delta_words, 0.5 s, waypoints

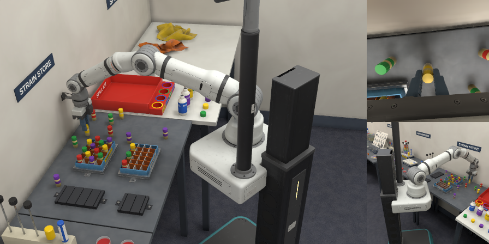R -486 1135 1627, 0 100 0, 22 0 97, 20. Base. Camera 1190, -2 57 82, 100 4 0

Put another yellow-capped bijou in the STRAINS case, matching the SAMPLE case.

R right 72 up 82 near 76 close 6 B500500500
